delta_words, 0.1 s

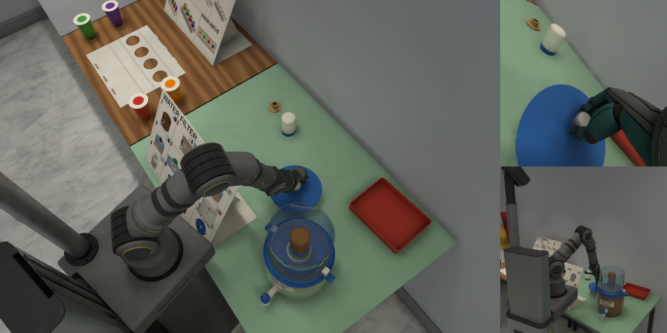R 60 1129 569, 0 100 0, 75 0 67, 16, tips 12 23 104, 17 52 106, 3 53 105. Base. Camera 1199, -6 87 49, 100 7 0

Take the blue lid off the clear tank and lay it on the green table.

R down 36 near 1 ccw 2 close 15t500511497i500491497m500496499
